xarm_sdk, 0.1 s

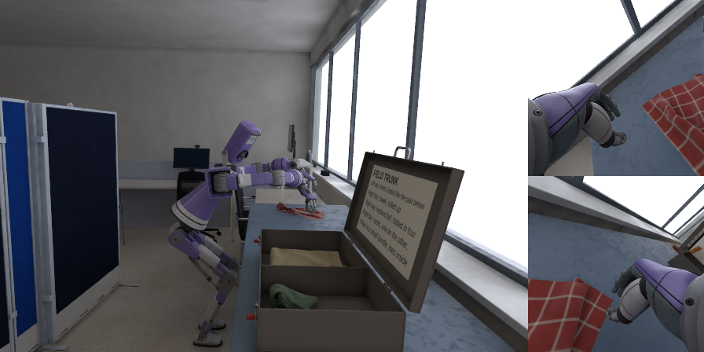R 631 10 56, 2 -3 -100, 58 -82 3, 31, tips 15 24 124, 21 70 125, 4 70 125, -12 70 122. L 664 304 136, 8 -1 -100, -99 14 -8, 32, tips 15 -23 124, 21 -70 126, 4 -70 125, -13 -71 122. Base. Camera 301 -2166 543, 1 99 -12, 100 -1 3
right.set_servo_cartesian([630.8, 9.9, 56.4, 178.1, 0.1, 35.2])
right.set_gripper_position(272)
right.move_thumb(15.0, 24.1, 124.1)
right.move_index(21.0, 69.6, 125.2)
right.move_middle(4.3, 70.1, 125.0)
right.move_ring(-12.3, 70.2, 121.7)
left.set_servo_cartesian([664.1, 304.1, 136.4, -175.6, -0.1, -98.2])
left.set_gripper_position(281)
left.move_thumb(14.9, -23.3, 124.5)
left.move_index(21.3, -70.1, 125.6)
left.move_middle(3.8, -70.0, 125.3)
left.move_ring(-12.7, -70.7, 121.6)
base.move(0.0, 0.0, 0.0)

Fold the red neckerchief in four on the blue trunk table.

right.set_servo_cartesian([633.1, 12.4, 48.6, 178.1, 0.1, 33.4])
right.set_gripper_position(275)
right.move_thumb(15.1, 23.8, 124.1)
right.move_index(21.0, 70.1, 125.2)
right.move_middle(3.5, 70.1, 125.0)
right.move_ring(-12.4, 70.2, 121.8)
left.set_servo_cartesian([670.8, 307.6, 132.9, -175.7, -0.2, -98.2])
left.set_gripper_position(279)
left.move_thumb(14.8, -23.4, 124.5)
left.move_index(21.3, -70.0, 125.6)
left.move_middle(3.8, -69.4, 125.3)
left.move_ring(-12.7, -70.6, 121.7)
base.move(-0.1, -0.1, 0.0)
